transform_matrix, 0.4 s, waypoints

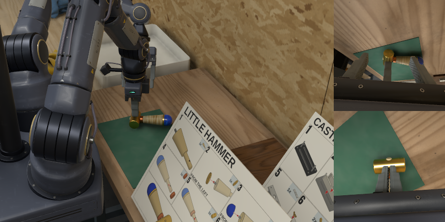R 360 132 48, 0 -1 -100, 46 89 0, 3. L 405 221 88, -23 -45 -86, 89 -46 0, 80. Base. Camera -95 -1051 917, 36 75 -56, 91 -42 2
right matrix: -0.886 0.463 0.004 0.360 0.463 0.886 -0.007 0.132 -0.007 -0.004 -1.000 0.048; gripper: 0.003
left matrix: 0.400 0.887 -0.232 0.405 0.766 -0.463 -0.447 0.221 -0.503 0.001 -0.864 0.088; gripper: 0.080
base: 0.000 0.000 0.000

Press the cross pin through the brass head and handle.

right matrix: -0.886 0.463 0.006 0.360 0.463 0.886 -0.006 0.132 -0.008 -0.003 -1.000 0.048; gripper: 0.018
left matrix: 0.400 0.887 -0.232 0.405 0.766 -0.463 -0.446 0.221 -0.503 0.001 -0.864 0.088
